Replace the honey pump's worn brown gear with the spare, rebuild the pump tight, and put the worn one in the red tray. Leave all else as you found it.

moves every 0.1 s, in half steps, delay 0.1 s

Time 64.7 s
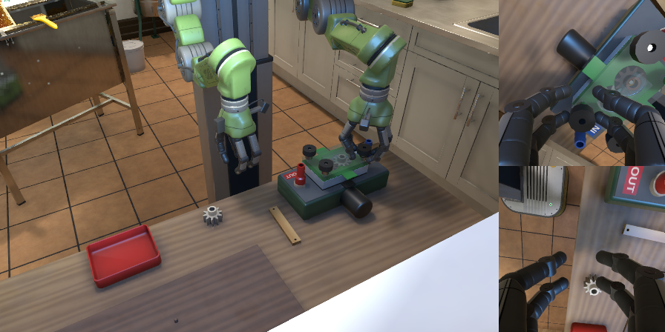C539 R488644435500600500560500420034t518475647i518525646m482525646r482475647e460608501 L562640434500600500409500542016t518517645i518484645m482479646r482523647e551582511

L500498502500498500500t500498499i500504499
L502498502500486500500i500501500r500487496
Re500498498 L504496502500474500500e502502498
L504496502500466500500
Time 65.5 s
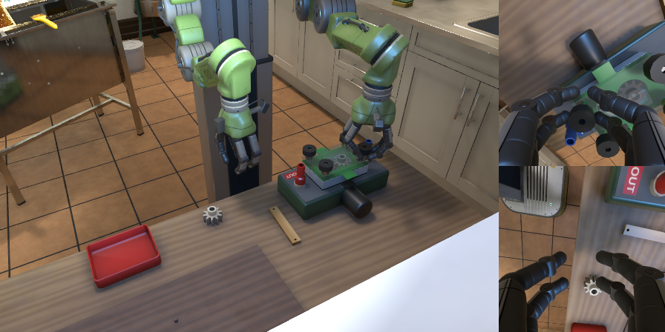C539 R488644435500600501560500420034t518475647i518525646m482525646r482475647e460608501 L564639434500600499400500508007t518514644i518490643m482479646r482523646e552581511

L506496502500464500500
L506496502500464500500
L504496504500466500500
L502496504500480500500
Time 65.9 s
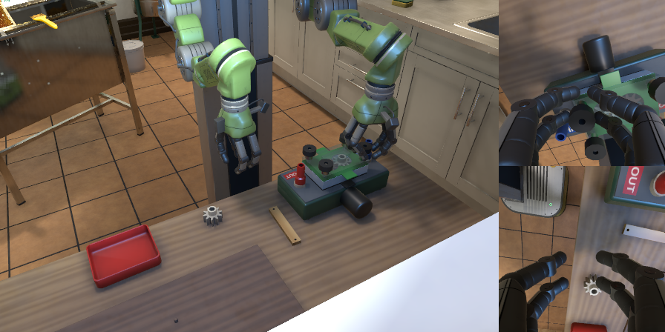C539 R488644435500600500560500420034t518475647i518525646m482525646r482475647e460608501 L565639434500600500402500480007t518514644i518490643m482479646r482523646e552579510

L500498504500494500500
hold
L500500502500500500500
R500498502 L500498502
R508492501498504500500 L500486502
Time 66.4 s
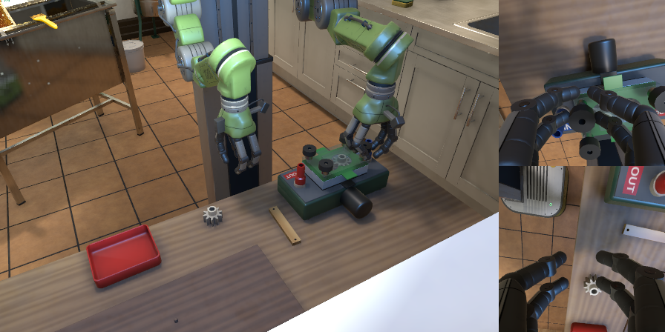C539 R488644435500600500560500420034t518475647i518525646m482525646r482475647e460608501 L565639434500600500403500474007t518514644i518490643m482479646r482523646e552579510

R520484499498510500500 L502476502500502500500
R538468495500518498500 L518472505500512500500
R556456492500524500500 L537474507500524500500e514512497
R571454489500530500500 L549484508500530500500e520520497
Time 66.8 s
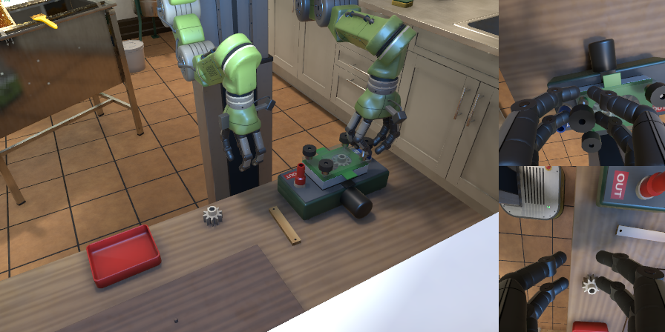C539 R494639433500600500552500415034t518475647i518525646m482525646r482475647e463604497 L568634434500600500402500480007t518514644i518490643m482479646r482523646e554578510

R583458488500532498500 L553496510500534500500
R589470485500534498500 L555498510500536500500
R593480485500534500500 L555500510500536500500
R595490485500534498500e553480456 L555502510500534500500
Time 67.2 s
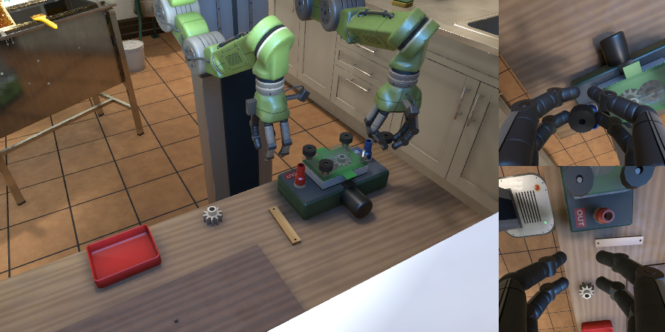C539 R512632430500600500530500404034t518475647i518525646m482525646r482475647e472596488 L579633436500600500400500506007t518514644i518490643m482479646r482523646e558580510

R595496485498534498500e553480460 L555502508500534498500
R589498485498532498500 L553508508500536498500
R579498488498528498500 L551518510500534500500
R556498492498520498500 L547530509500530500500
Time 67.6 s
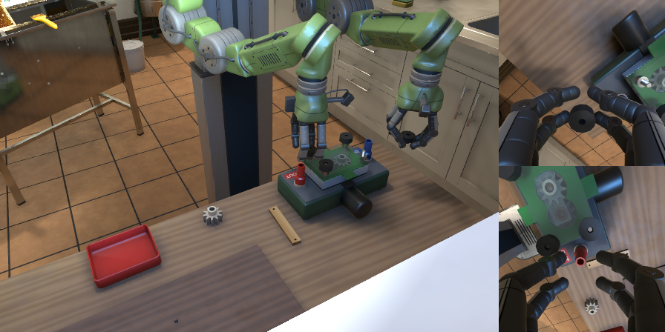C539 R532631427499600500506500400034t518475647i518525646m482525646r482475647e484593479 L591635437500600500405500532007t518514644i518490643m482479646r482523646e563583509

R534498496500512496500 L539540507500526498500
R514498497500506496500 L527542506498520498500
R500498500 L514544505498512500500
L506542504500506500500
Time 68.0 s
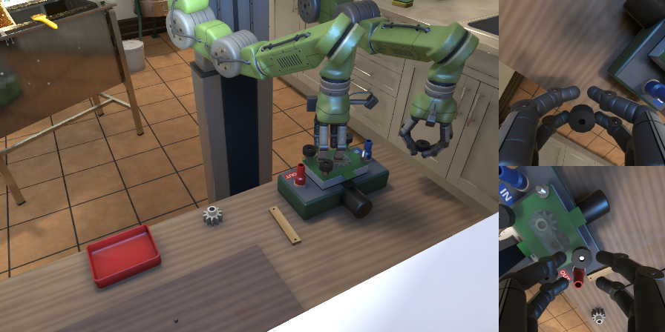C539 R539631425500600500497500400034t518475647i518525646m482525646r482475647e487594477 L599644438500600500412500548007t518513644i518490643m482479646r482523646e566588509

L502540502500504498500
L502538502
L500536502
L498536502
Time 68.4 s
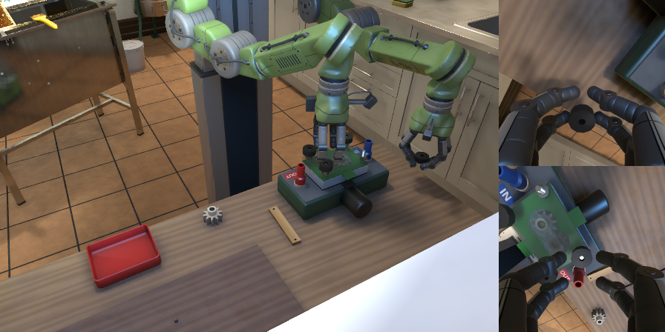C539 R539631426501600500497500400034t518475647i518525646m482525646r482475647e487594478 L600653439500600500414500550007t518513644i518490643m482479646r482523646e566591508

L498536502
L496536500
L498536500
L498536502
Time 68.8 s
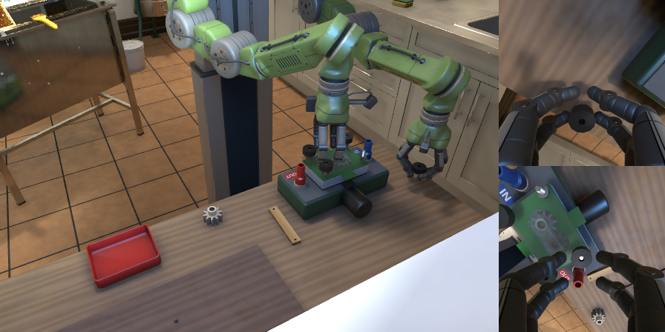C539 R539631426501600500497500400034t518475647i518525646m482525646r482475647e487594478 L600661438500600500414500550007t518513644i518490643m482479646r482523646e567594508

L498536502
L498530502
L498522502
L498512502
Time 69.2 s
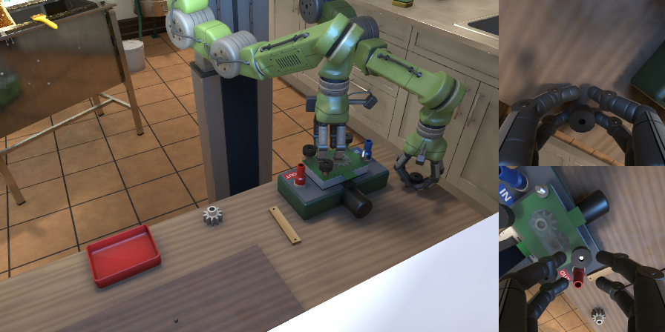C539 R539631426501600500497500400034t518475647i518525646m482525646r482475647e487594478 L600669438500600500414500550007t518513644i518490643m482479646r482523646e567596508

hold
hold
hold
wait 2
R496500500 L496498502
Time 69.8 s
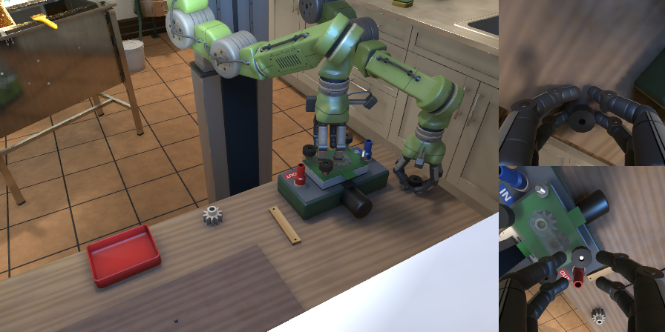C539 R539631426501600500497500400034t518475647i518525646m482525646r482475647e487594478 L600670438500600500414500550007t518513644i518490643m482479646r482523646e567597508

hold
hold
hold
R500508504500494500500
R502520504500488502500
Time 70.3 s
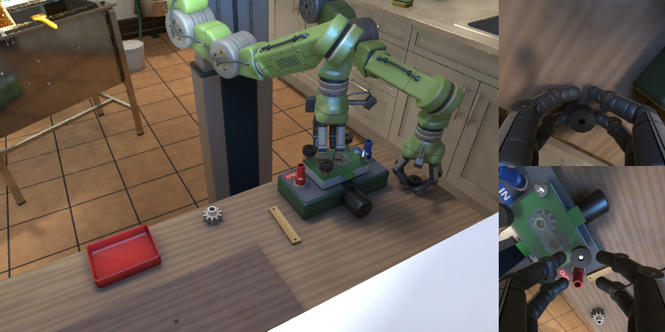C539 R539631425501600500498500400034t518475647i518525646m482525646r482475647e487595478 L600670438500600500414500550007t518513644i518490643m482479646r482523646e566597508

R502530504500486502500
R502534504498490500500
R500530502
R498522502500498498500
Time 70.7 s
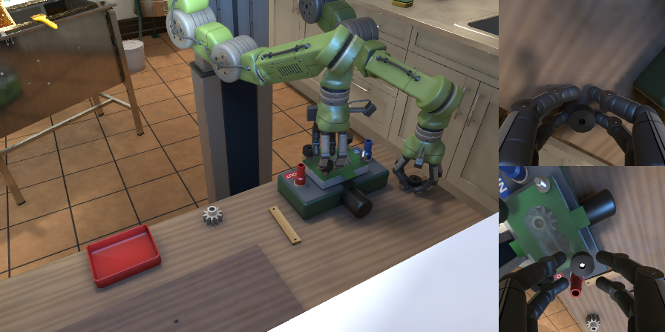C539 R540638426500600500506500400034t518475647i518525646m482525646r482475647e487599478 L600670438500600500414500550007t518513644i518490643m482479646r482523646e566597508

R498512502
R496504502500500500500
hold
R498498502t500503500i500498500m500498500r500503500
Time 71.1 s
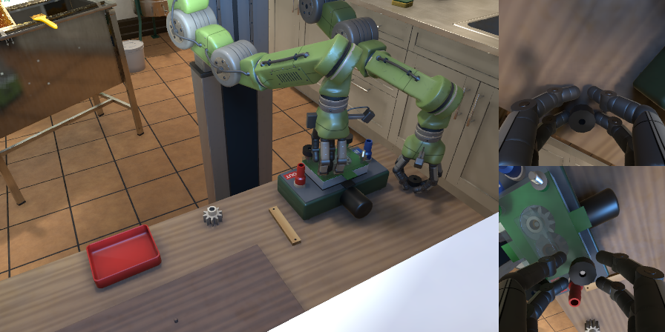C539 R539641426500600500507500400034t518475647i518525646m482525646r482475647e487600478 L600670438500600500414500550007t518513644i518490643m482479646r482523646e566597508

Rt500508500i500492500m500492500r500508500
Rt500512500i500489500m500489500r500512500
Rt500503500i500498500m500498500r500502500
Rt500504499i500493498m500493498r500507498
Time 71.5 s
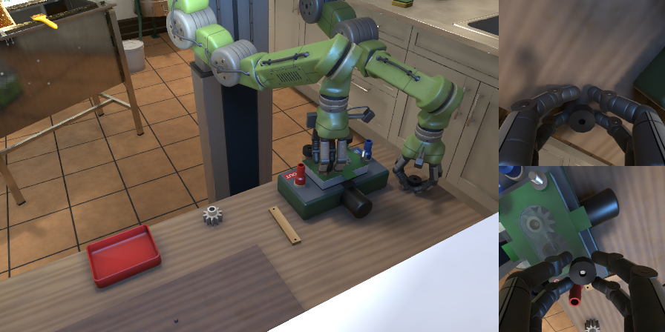C539 R540641426500600500507500400017t518484647i518517646m482517646r482483647e487600478 L600670438500600500414500550007t518513644i518490643m482479646r482523646e566597508

Rt500502500i500498500m500498500r500503500
Rt500504500i500496500m500496500r500504500
Ri500498501m500497501
Rt500501499i500498499m500498499r500503499
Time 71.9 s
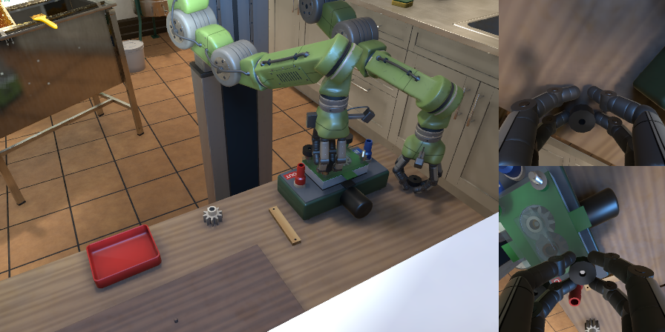C539 R539641426500600500507500400011t518487646i518514646m482514646r482487646e487600478 L600670438500600500414500550007t518513644i518490643m482479646r482523646e566597508

Rt500504498i500493497m500493497r500507497
Rr500508497
Rt500505498i500492497m500492497r500508497
Ri500493498
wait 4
R498496502
hold
hold
R498496502500472500500t500504499m500493498 L498500502
R498496502500442500500 Li500499500
R498496502500418500500 Lt500504501i500495501m500508497r500492497
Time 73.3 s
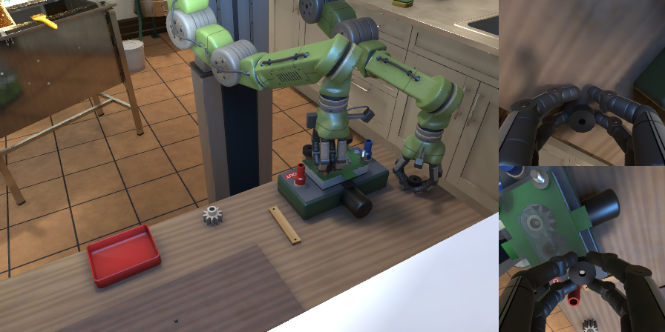C539 R539641426500600500521500402008t519488645i518513646m482513645r482488646e486599479 L600670438500600500414500550007t518513644i518490643m482479646r482523646e566597508

R498496502500402500500e498476500 Lt500511502i500487503m500499499r500501499e502500496
R498498502500394500500i500492497r500508497 Lt500515503i500482504m500492501r500507501
R500498502500390500500t500505498i500491496m500492497r500510496 Lt500513502i500484503m500491501r500507501
R500496502500390502500t500506497i500489495m500490496r500511495 Lt500507501r500506501
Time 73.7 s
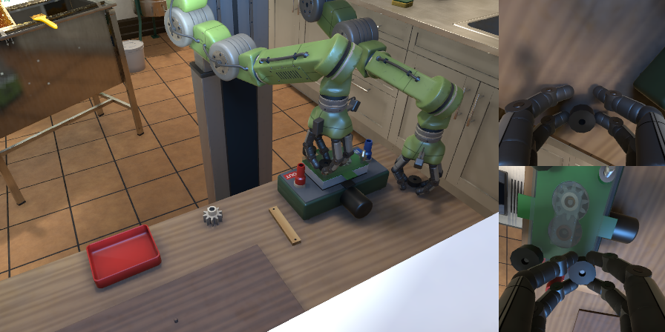C539 R539641426500600500581500441008t519488646i518513646m482513646r482488646e486595479 L600670438500600500414500550033t518525646i518477646m482475646r482526646e566597508

R500496504500392502500r500512495 Li500496500m500497500r500503500
R500496504500392500500 Lr500501500
R498496504500392500500i500490496
R498496504500392500500
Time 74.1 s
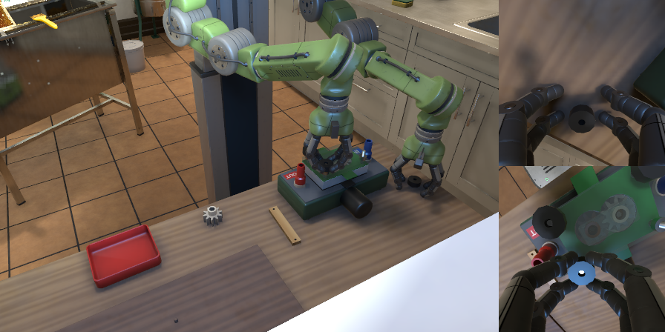C539 R539641426500600500598500518007t519488645i518512645m482512645r482488646e485592480 L600670438500600500414500550043t518530647i518470646m482470647r482530647e566597508

R500496504500390500500
R500496502500390500500
R498496502500392500500
R498496504500392502500
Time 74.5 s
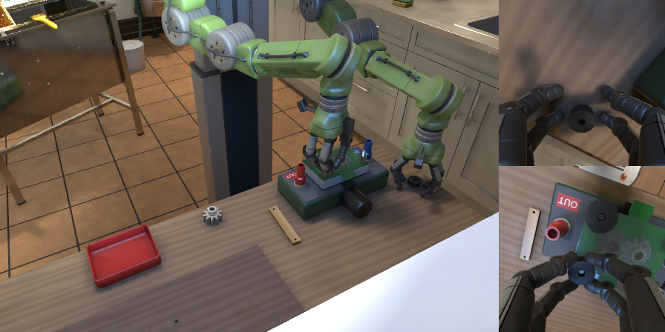C539 R539640426500600500554500584007t519488645i518512645m482512645r482488646e485588480 L600670438500600500414500550043t518530647i518470646m482470647r482530647e566597508

R500496504500392502500
R500496502500392500500
R498496502500392500500
R498496504500390500500
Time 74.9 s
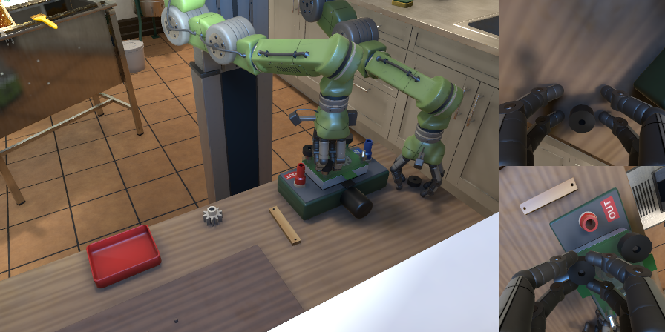C539 R539640426500600500476500597007t519488645i518512645m482512645r482488646e485585480 L600670438500600500414500550043t518530647i518470646m482470647r482530647e566597508

R500496504500390502500
R500496502500392500500e504496496
R500496504500392500500
R498496504500392500500e504504498 Le502498496
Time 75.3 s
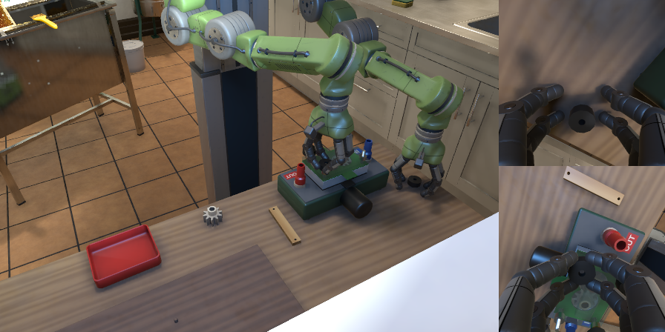C539 R539640426500600500413500550007t519489645i518512645m482512645r482488646e484583481 L600670438500600500414500550043t518530647i518470646m482470647r482530647e566598508

R500496504500392500500
R500496504500392500500e504506496 Le502496496
R498496504500390500500
R498496504500390500500e504502496 Le502496496
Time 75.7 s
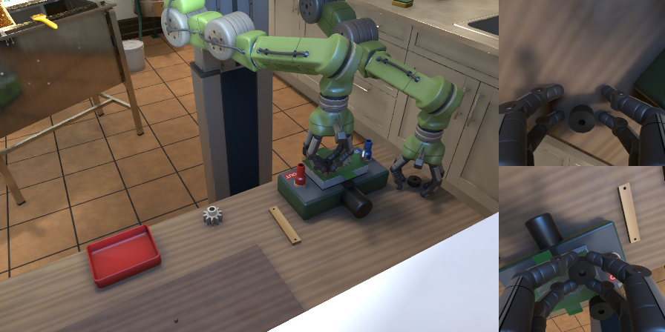C539 R539640426500600500404500471007t519489645i518512645m482512645r482488645e484584481 L600670438500600500414500550043t518530647i518470646m482470647r482530647e566597508

R500496504500394500500t499505498i501492497m501493497r501508497
R500496504500410500500t500502499i500497499m500498499r500503499
R498496502500430500500t500499500i500501500m500501500r500499500e504496496 Le502496496
R498496502500460500500t500498500i500501500
